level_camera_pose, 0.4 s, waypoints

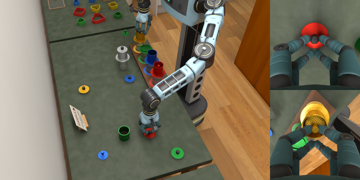R 48 967 1328, 0 100 0, 55 0 83, 8, tips 18 -11 130, 19 13 131, -19 4 131, -19 -7 130. L 65 1106 749, 0 100 0, -96 0 -27, 14, tips 19 14 130, 19 -16 130, -19 -8 131, -19 6 131. Base. Camera 1128, 0 74 67, 100 0 0
R512742582500600500555500583008t500500500i500500500m500500500r500500500 L516776437500600500404500473014t500500500i500500500m500500500r500500500 B500500500

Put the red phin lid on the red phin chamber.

R512741582500600500556500583016t500495500i500505500m500505500r500495500 L516777437500600500404500472000t500489495i500519492m500518489r500480489 B500499500
